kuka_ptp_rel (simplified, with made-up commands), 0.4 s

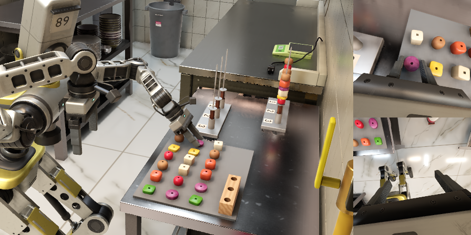R joints 7 129 27 114 -40 99 -144, 279 -292 276, 0 0 -100, 0 -100 0, 110. L joints 76 52 -84 115 -139 65 63, 538 174 28, 70 -11 -71, -16 -99 0, 41. Torso joints 236. Base. Camera 603 -1158 812, -10 88 -46, 99 14 5

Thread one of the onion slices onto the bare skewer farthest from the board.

L: GRIP(35.8)
